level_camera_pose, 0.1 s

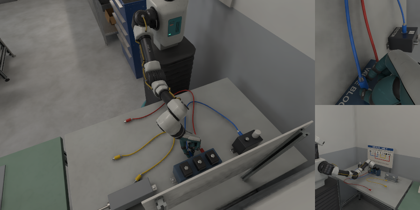R 129 787 311, 13 78 -62, 85 23 47, 1, tips 13 35 124, 16 57 126, 7 45 63, -10 43 56, -22 41 51. Base. Camera 1700, -2 80 61, 100 3 0
R532697328513578438585523547001t500500500i500500500m500500500r500500500l500500500 B500500500

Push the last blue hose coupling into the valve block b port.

R532696328513577438586523546000t501515495i503483493m500500501l501499501
